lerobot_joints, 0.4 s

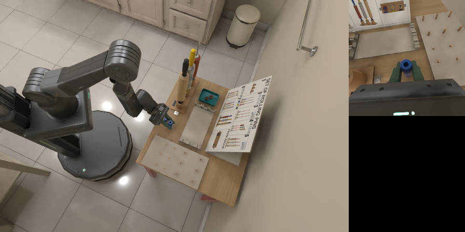R joints 19 66 109 -155 43 -3, 566 -178 55, 55 -49 -67, -67 -74 0, 24. Torso joints 486. Base. Camera 454 -541 1092, 13 36 -92, 97 -24 4
{"j1.pos": 18.7, "j2.pos": 66.0, "j3.pos": 108.7, "j4.pos": -154.7, "j5.pos": 42.9, "j6.pos": -2.9, "grip.pos": 22, "t1.pos": 486.3, "forward.pos": 0.0, "left.pos": 0.0, "turn_left.pos": 0.0}

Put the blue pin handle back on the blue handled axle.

{"j1.pos": 18.0, "j2.pos": 61.2, "j3.pos": 110.8, "j4.pos": -152.5, "j5.pos": 40.4, "j6.pos": -4.9, "grip.pos": 0, "t1.pos": 486.4, "forward.pos": 0.1, "left.pos": 0.1, "turn_left.pos": 0.0}
